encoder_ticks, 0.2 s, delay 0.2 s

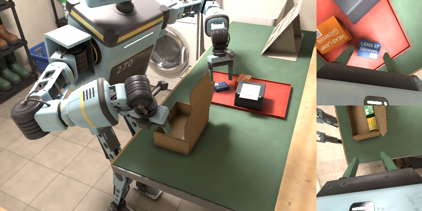R joints 107 62 -71 107 112 -90 -56, 452 -262 1036, -10 41 -91, 97 22 0, 65. L joints 93 86 -86 136 73 -65 18, 361 333 885, 20 -15 -97, -58 -82 1, 87. Torso joints 433. Base. Camera 942 -813 1662, -53 61 -59, 78 63 -5
3262,2756,1238,3262,3319,1026,1405,65,3101,3022,1070,3593,2874,1306,2247,87,433,0,0,2048

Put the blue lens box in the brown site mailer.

3262,2756,1238,3262,3319,1026,1405,65,3061,3008,1047,3574,2821,1348,2259,87,434,0,0,2048
